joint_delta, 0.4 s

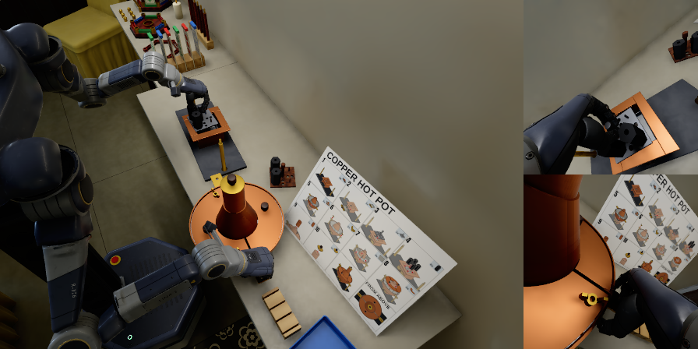R joints 103 45 -103 105 39 -53 8, 426 -353 829, 2 0 -100, 100 0 2, 37, tips 15 11 124, 15 83 126, 7 43 74, -10 40 66, -22 39 60. L joints 71 42 -81 116 26 -83 31, 462 249 924, 0 0 -100, -100 -7 0, 2, tips 15 -37 124, 24 -55 125, 6 -53 125, -10 -40 63, -21 -39 57. Torso joints 599. Base. Camera 287 -706 1741, 25 57 -79, 91 -41 -1

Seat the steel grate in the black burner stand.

R501500499500500501500499t500500500i500500500m500500500l501500500 L487516528511525482500498t500492497i499505498m500504498r500500496l501499497 B500500500
